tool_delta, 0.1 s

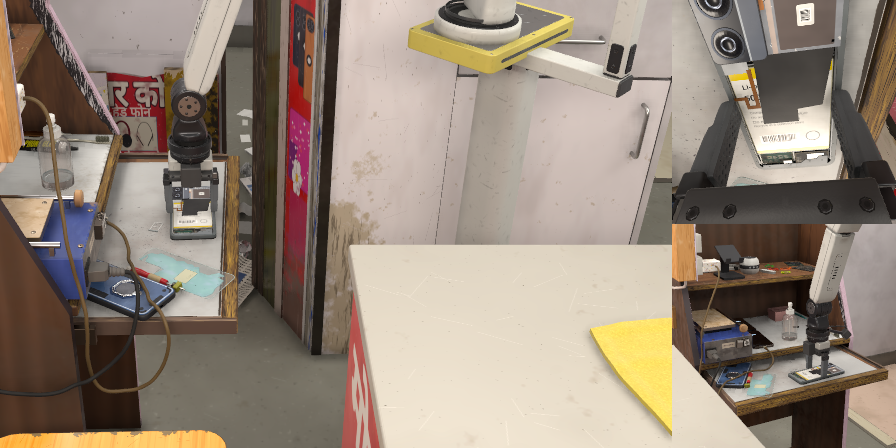R -199 777 1327, 0 100 0, 99 0 15, 62. Camera 798, 3 52 85, 100 -5 0

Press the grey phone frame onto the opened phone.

R500501511
